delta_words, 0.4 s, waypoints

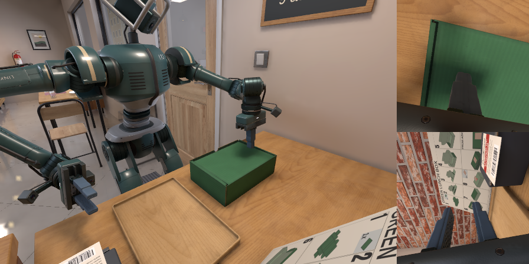R -247 300 317, 78 4 -62, -14 98 -11, 30. L 186 317 608, 6 100 -5, -78 1 -62, 0. Base. Camera 1235, -1 40 92, 100 2 0

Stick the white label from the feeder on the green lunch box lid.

R left 30 down 38 near 54 tipaway 12 cw 14 tipright 2 L right 0 cw 1 open 1 B500500500
